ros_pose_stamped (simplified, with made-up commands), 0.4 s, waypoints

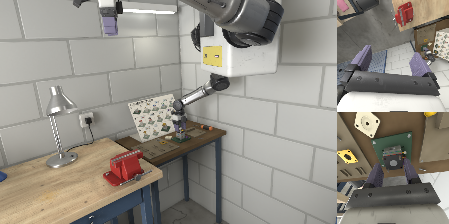R 103 -627 73, 1 1 -100, -86 -50 -2, 51. L 448 -30 691, 0 0 -100, 0 -100 0, 94. Base. Camera 385 841 618, -13 -95 -27, -99 16 -6
right_pose: {position: {x: 0.1032, y: -0.6271, z: 0.0725}, orientation: {x: -0.867, y: 0.499, z: -0.003, w: 0.008}}
right_gripper: {position: 0.0515}
left_pose: {position: {x: 0.4479, y: -0.0296, z: 0.6909}, orientation: {x: -1.000, y: 0.000, z: 0.000, w: 0.000}}
left_gripper: {position: 0.0940}
base: {forward: 0.0000, left: 0.0000, turn_left: 0.000}

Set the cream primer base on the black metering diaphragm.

right_pose: {position: {x: 0.1451, y: -0.6520, z: 0.0941}, orientation: {x: -0.943, y: 0.333, z: -0.001, w: 0.006}}
right_gripper: {position: 0.0555}
left_pose: {position: {x: 0.4477, y: -0.0300, z: 0.6907}, orientation: {x: -1.000, y: 0.000, z: 0.000, w: 0.000}}
base: {forward: 0.0001, left: 0.0001, turn_left: 0.000}
